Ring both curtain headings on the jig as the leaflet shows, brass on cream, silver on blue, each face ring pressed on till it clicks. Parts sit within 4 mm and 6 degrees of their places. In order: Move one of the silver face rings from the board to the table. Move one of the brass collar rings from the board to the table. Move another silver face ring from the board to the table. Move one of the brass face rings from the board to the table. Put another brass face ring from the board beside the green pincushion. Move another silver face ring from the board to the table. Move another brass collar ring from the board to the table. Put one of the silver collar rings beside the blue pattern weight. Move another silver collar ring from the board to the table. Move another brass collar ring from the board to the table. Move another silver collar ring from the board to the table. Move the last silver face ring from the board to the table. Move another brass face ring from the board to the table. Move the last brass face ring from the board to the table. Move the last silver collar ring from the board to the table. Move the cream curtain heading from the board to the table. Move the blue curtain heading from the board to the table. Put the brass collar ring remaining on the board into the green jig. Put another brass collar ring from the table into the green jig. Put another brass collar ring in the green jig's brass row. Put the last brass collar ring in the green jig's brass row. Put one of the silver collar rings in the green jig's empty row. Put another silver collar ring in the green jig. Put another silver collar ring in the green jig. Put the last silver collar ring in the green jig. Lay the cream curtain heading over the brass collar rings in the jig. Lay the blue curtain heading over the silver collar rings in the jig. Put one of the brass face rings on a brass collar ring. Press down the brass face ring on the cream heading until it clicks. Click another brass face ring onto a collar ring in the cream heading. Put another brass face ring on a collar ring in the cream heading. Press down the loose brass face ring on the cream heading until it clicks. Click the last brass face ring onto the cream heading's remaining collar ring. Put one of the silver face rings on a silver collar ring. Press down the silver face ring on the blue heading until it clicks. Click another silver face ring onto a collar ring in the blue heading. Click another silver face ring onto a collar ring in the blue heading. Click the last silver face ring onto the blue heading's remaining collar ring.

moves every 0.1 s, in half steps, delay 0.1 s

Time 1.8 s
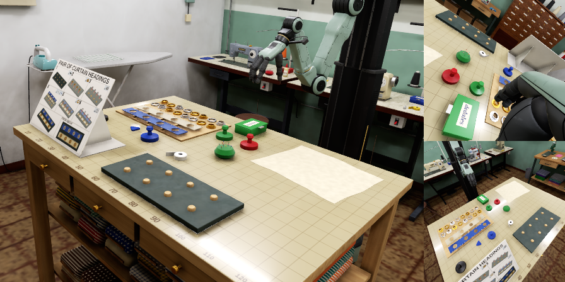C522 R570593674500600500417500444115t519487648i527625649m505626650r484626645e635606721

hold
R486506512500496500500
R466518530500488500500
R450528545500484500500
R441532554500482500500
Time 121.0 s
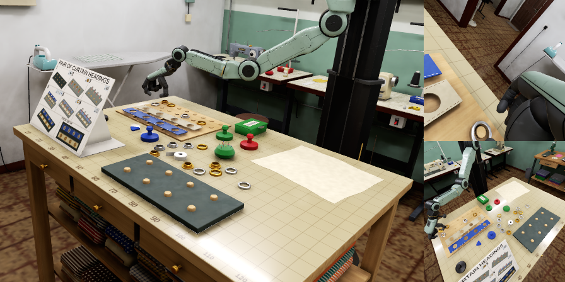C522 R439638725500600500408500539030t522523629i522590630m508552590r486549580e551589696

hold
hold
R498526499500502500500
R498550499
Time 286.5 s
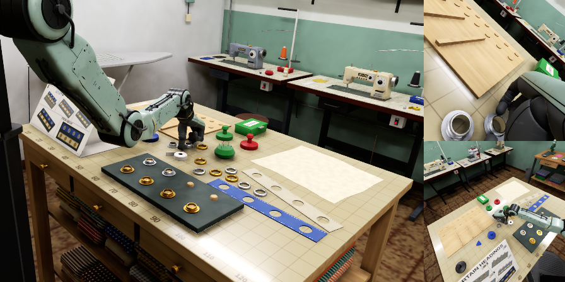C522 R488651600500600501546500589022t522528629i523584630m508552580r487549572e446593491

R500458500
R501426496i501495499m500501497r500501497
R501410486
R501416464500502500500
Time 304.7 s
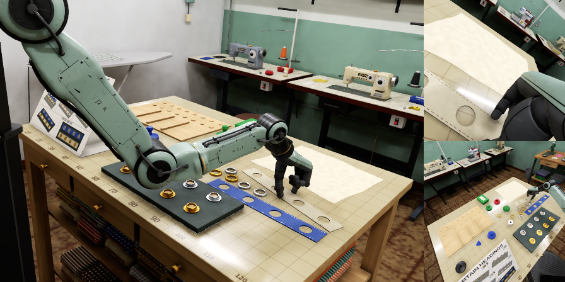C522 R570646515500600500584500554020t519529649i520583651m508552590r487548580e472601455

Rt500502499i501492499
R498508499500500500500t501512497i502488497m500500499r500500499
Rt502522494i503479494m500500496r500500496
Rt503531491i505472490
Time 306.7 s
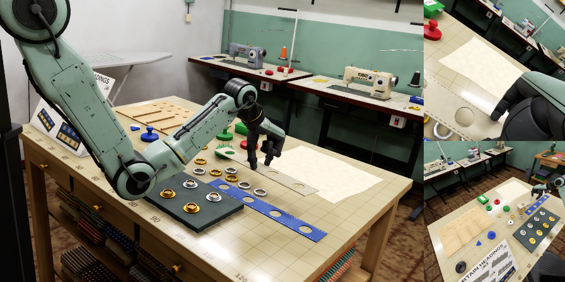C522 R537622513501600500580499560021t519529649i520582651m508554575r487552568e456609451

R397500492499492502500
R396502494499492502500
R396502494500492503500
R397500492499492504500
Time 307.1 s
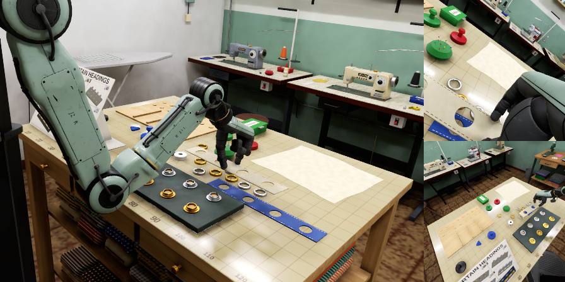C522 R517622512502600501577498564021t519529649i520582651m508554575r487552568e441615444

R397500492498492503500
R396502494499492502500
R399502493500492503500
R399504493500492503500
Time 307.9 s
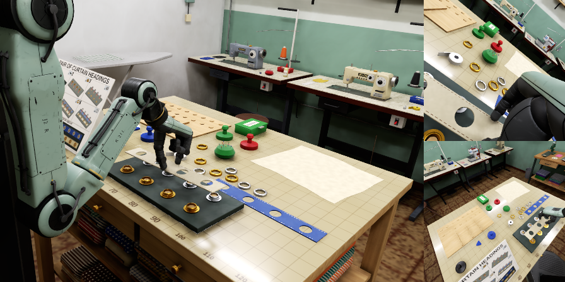C522 R473625508501600500570499572021t519529649i520582651m508554575r487552568e419618425

R478506499
hold
R500500500
hold
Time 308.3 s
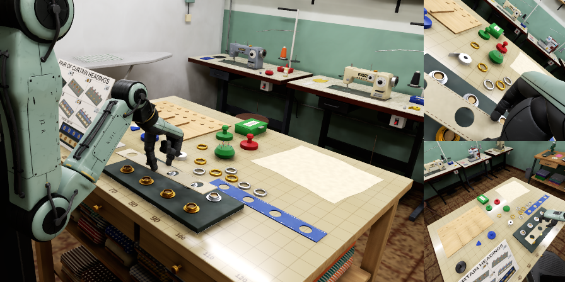C522 R472625508501600500569500572021t519529649i520582651m508554575r487552568e418618423

R496508495500498503500
R491524489504498505500
R489534485505500506500
R492534484505500506500
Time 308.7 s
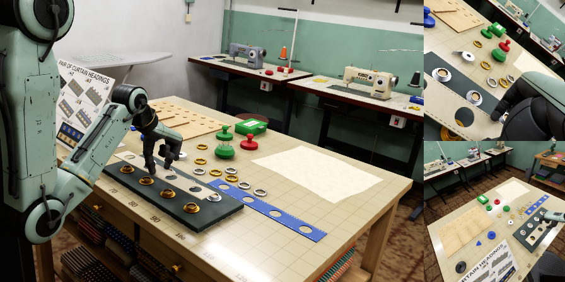C522 R470630506497600502569500573021t519529649i520582651m508554575r487552568e415617418

R494532488505500504500
R496530495
R498522499
R500510500
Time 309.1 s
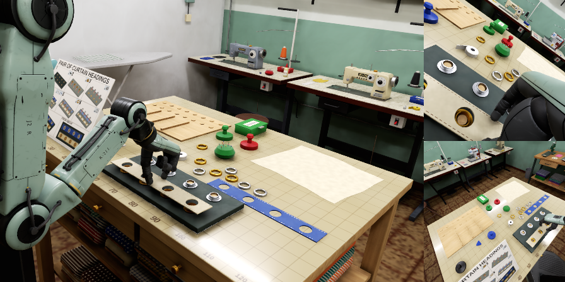C522 R469636505496600504569500573021t519529649i520582651m508554575r487552568e411616413

hold
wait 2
R500500500
R500506500
R500514500
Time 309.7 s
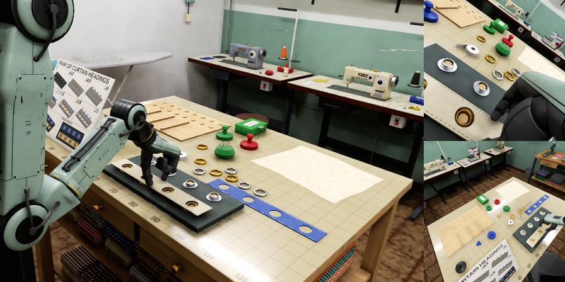C522 R469637505496600504569500573021t519529649i520582651m508554575r487552568e411616413

R500514500
R500510500
hold
R500502500
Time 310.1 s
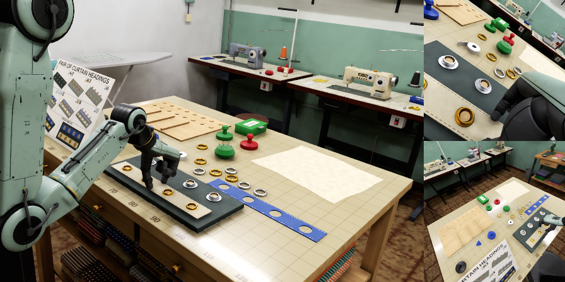C522 R469639505496600504569500573021t519528649i520582651m508554575r487552568e410616412

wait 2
Rt502527493i504475492m500499501
Rt501514496i502488496m500499506r500498505
Rt501499499i500502499m500500509r500499508
Rt501494499i500508499m500499512r500498510
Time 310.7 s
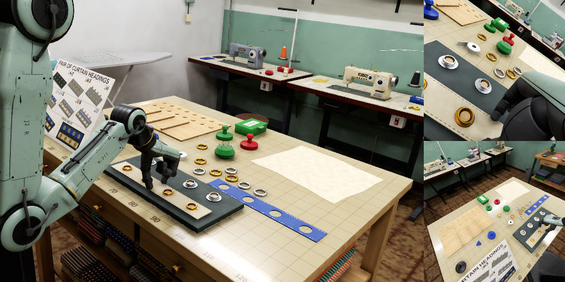C522 R469639505496600504569500573021t519528649i520583650m508553581r487550572e410616412

Rt500493500i499509500m500499508
Ri499508500r500499504
Ri500502500m500500502
Rt500499500i500499500
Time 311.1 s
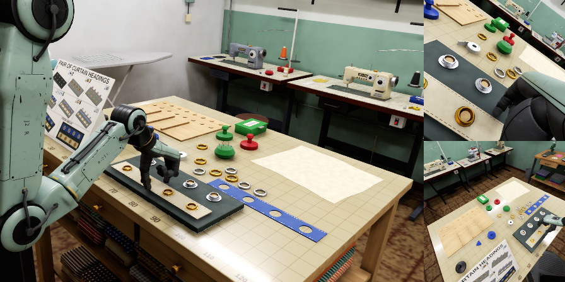C522 R469640505496600504569500573031t519521649i519592650m508552589r487549580e410616412

R504480501498500499500t500501500
R510446500495500496500t500501500
R534434497495500494500
R568448495495500494500
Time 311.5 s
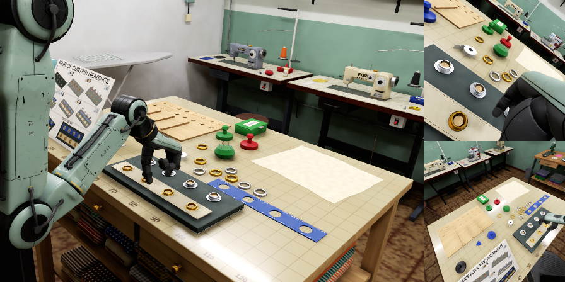C522 R473630505499600502569499572030t519522649i519591650m508552590r487549580e414617418

R593470491
R604488489
R607498489
R607500489
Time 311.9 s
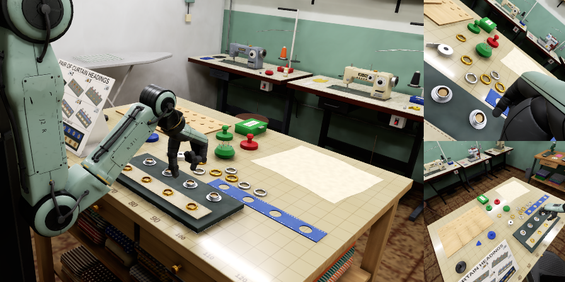C522 R495627502499600501569500573030t519522649i519591650m508552590r487549580e424618431

R606500490
R606500490
R606502490
R606504490
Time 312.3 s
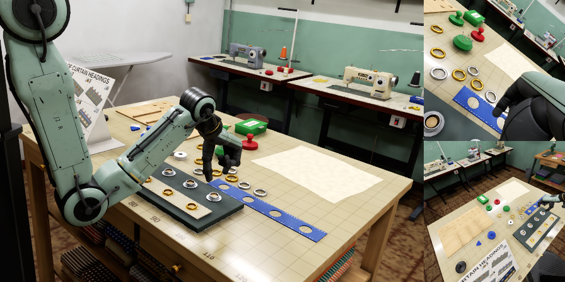C522 R519627500499600500569501573030t519522649i519591650m508552590r487549580e440616439

R604512489
R601524490
R590534491
R572536493
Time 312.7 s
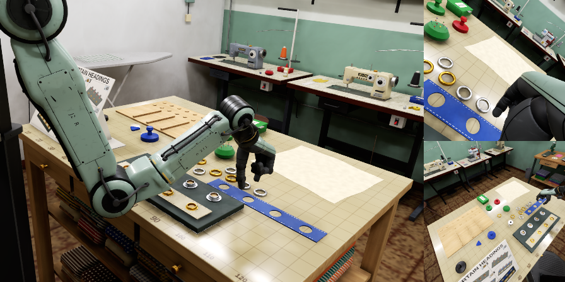C522 R542632497499600500569501573030t519522649i519591650m508552590r487549580e454612442

R545528496
R518512499
hold
hold
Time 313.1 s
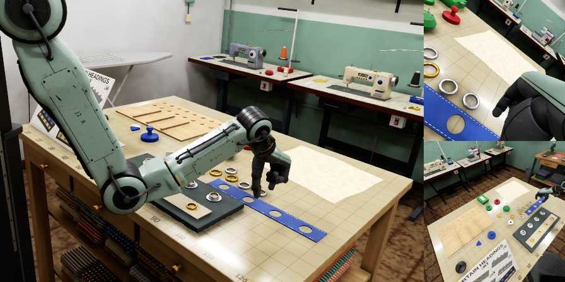C522 R548635497499600500569500573030t519522649i519591650m508552590r487549580e457611442

hold
hold
R499528502
R498552503498502499500
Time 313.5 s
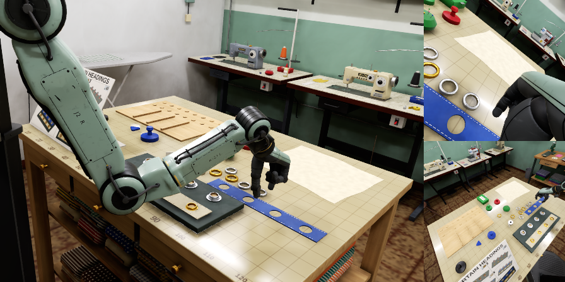C522 R548637497500600500569500572030t519522649i519591650m508552590r487549580e456611442

R499554502
R500540500
R500522500
hold
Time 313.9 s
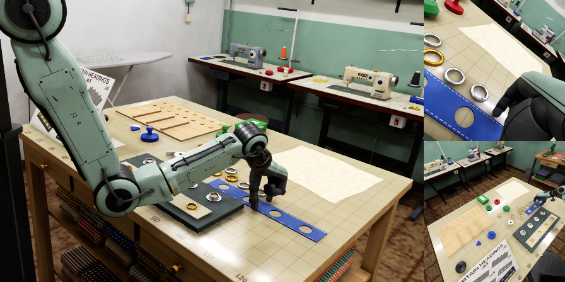C522 R548646497500600500570500572030t519522649i519590650m508552590r487549580e453612441

hold
Rt500503500i500497500
Rt500505500i500495500
hold
R498506499t500505500i500495500
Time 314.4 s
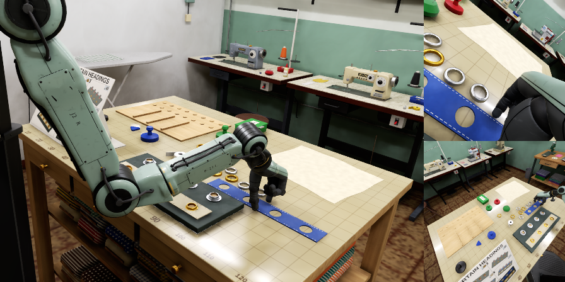C522 R548646497500600500570500572026t519525649i519588650m508552590r487549580e453612441

Rt500505500i500495500
Ri500495500
Rt501506500i501494500
Rt501507500i501493500
Ri501493500
Rt500508499i501492499
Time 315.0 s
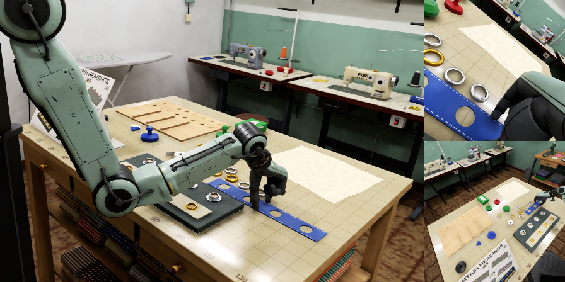C522 R548646497501600500570500572021t519528649i520583651m508552590r487549580e453612441

Rt500503499i501492499
Rt500504499i500496499
Rt501514497i502487497m500500498r500500499
Rt502524494i503478494m500499496r500500496
Rt503531491i505471490
Rm500500496r500500496
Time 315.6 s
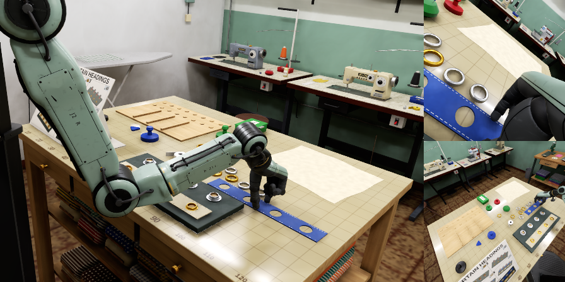C522 R548646497501600500570499572020t519528649i520582651m508552586r487549576e453612441

Rm500500496r500500497
Rm500500496r500500497
Rm500500496r500500497
Rm500500496r500501497
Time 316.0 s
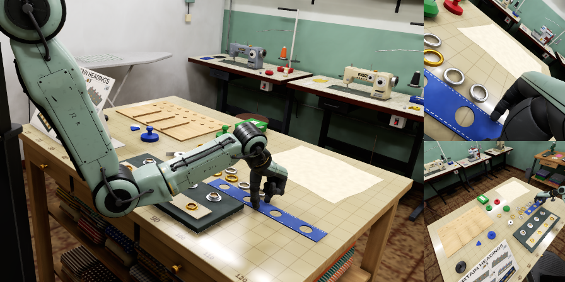C522 R548646497501600500570499572020t520528649i520582651m508552581r487549573e453612441

hold
R498488499m500501497r500501497
R498454499
R496420502
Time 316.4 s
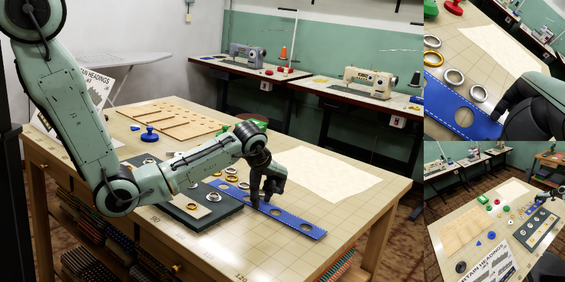C522 R547639497501600500570500572020t519528649i521582651m508553577r487550569e454612442

R489404505m500501498r499501498
R469412515
R440440528
R417468539
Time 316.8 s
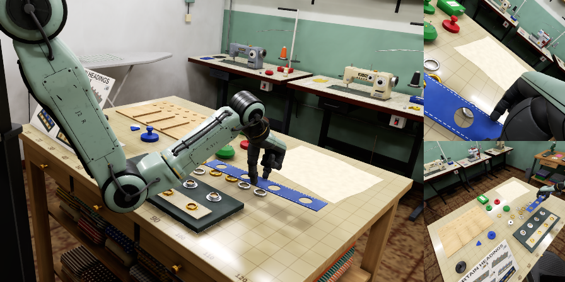C522 R538623502501600500570499572021t519528649i521582651m508554576r486551567e455611444

R407488543
R404498544
R405500542
R405500542
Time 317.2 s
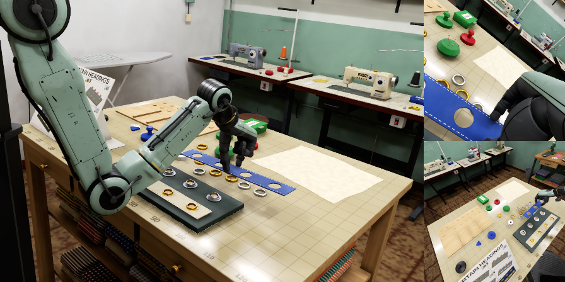C522 R519622510501600500570500572021t519528649i521582651m508554576r486551567e444614445

R405502542500498503500
R407504543
R408508542
R416512538
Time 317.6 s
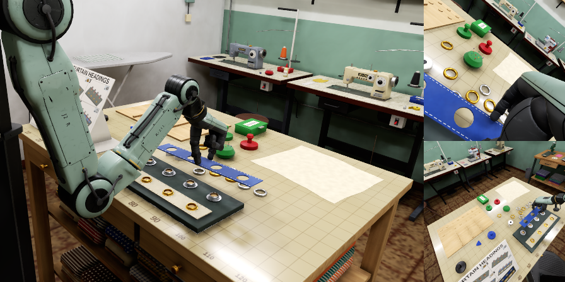C522 R498623520500600500569500572021t519528649i521582651m508554576r486551567e434616443

R430512531
R455510521
R481504509
hold
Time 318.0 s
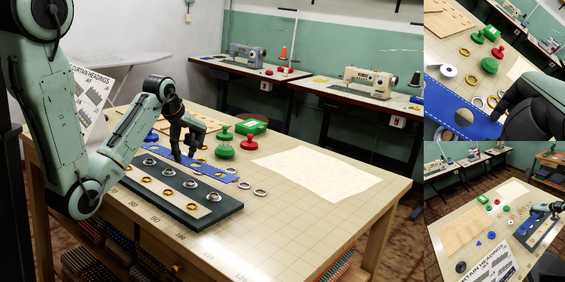C522 R488625525500600500569500572021t519528649i521582651m508554576r486551567e430617441

hold
R496516492502500504500
R489532485505500506500
R487536483506500505500
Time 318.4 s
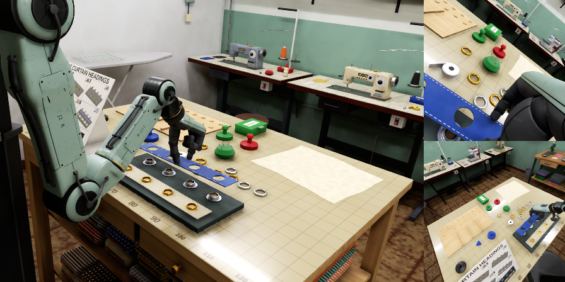C522 R486629523497600502569501572021t519528649i521582651m508554576r486551567e428617438

R491536486505500504500
R496534492
R500528497
R500516500
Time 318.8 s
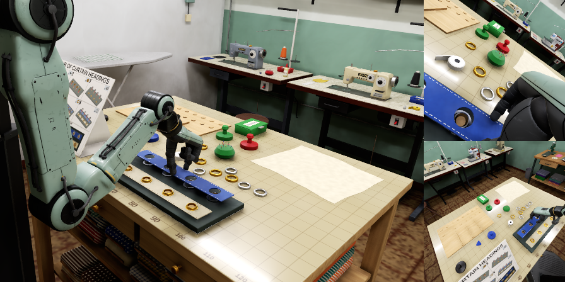C522 R485636521496600503569500572021t519528649i521582651m508554576r486551567e424618433

hold
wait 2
R500500500
R500506500
R500512500
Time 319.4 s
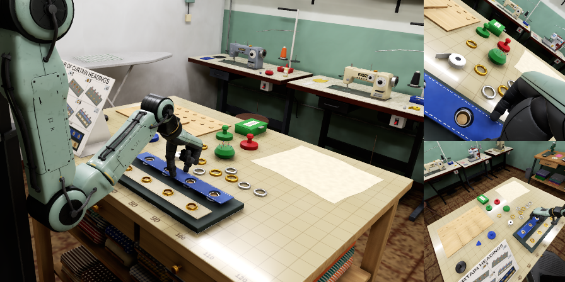C522 R485637521496600504569500572021t519528649i521582651m508554576r486551567e424618432

R500514500
R500512500
hold
R498502499
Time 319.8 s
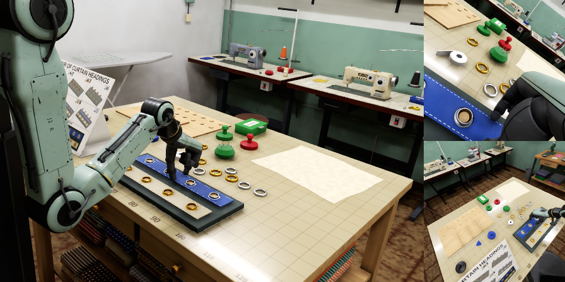C522 R485639521496600504569500572021t519528649i521581651m508554576r486551567e423618431

hold
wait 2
Rt502527493i503475492m500500501r500500501
Rt501514496i501488496m500499506r501499505
Rt501500499i500503499m500498509r500499508
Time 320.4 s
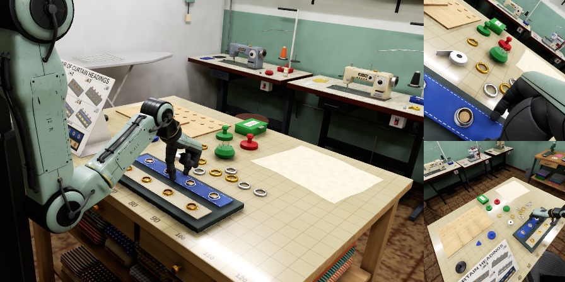C522 R485639521496600504569500572021t519528649i520582651m508553577r486551569e423618431

Rt501494499i500508499m500499508r500500508
Ri499509500r500499507
Rt500493500i499509500m500500503r500498505
Ri500503500m500500505
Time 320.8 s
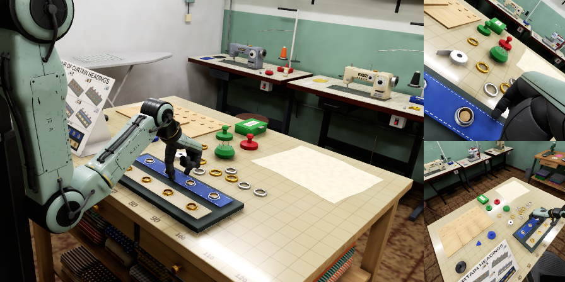C522 R485640521496600504569500572029t520523648i520590650m508552585r486549578e423618431

Rt500499500i500499500
R500486500t500501500
R500466500
R502454501
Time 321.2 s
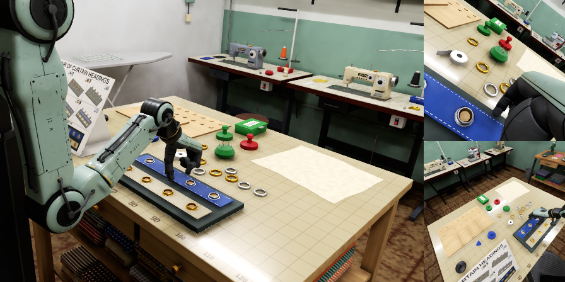C522 R485636521496600504569500572031t520522648i519590650m508552590r486548580e424618432

R502456501
R500470500
hold
R500498500
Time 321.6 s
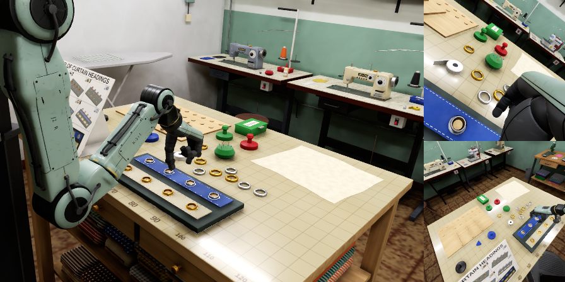C522 R485629521496600504569500572030t520522648i519590650m508552590r486548580e426618435

hold
hold
Rt500499501i500502501
Rt500492502i500510502
Rt500480502i500522501
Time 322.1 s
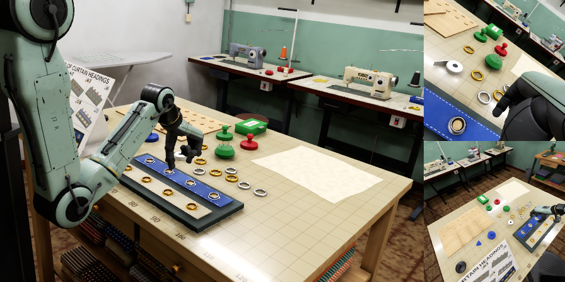C522 R485629521496600504569500572035t520519649i519594651m508552590r486548580e426618435

Rt500473499i500528498
Rt500474497i500523497
hold
hold
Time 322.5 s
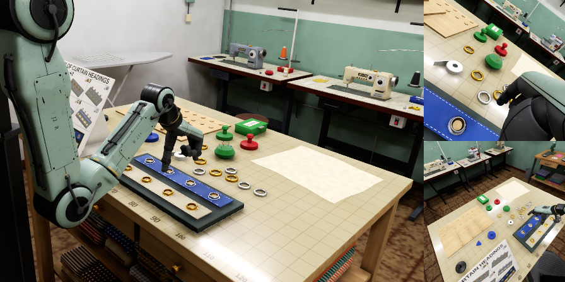C522 R485629521496600504569500572080t519489648i519624649m508552590r486548580e426618435

hold
hold
R531500512498502499500t500503501i500492501
R564500524t500507501i500489501
R584500531497504498500t500510501i500488501
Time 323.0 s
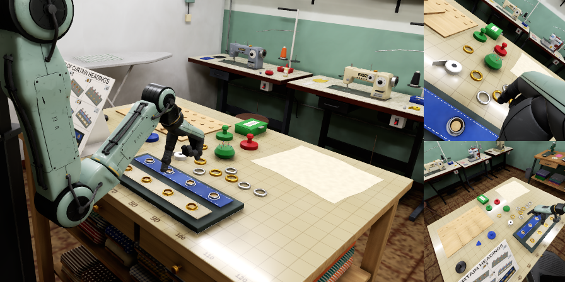C522 R492629524496600503570500572075t520490648i519617650m508552590r486548580e431617440

R590500536496504495500t500511500i500490500
R590504536498504496500t500510500i500490500
R590512533498506496500t500510500i500489496
R586526531t500510500i500489491
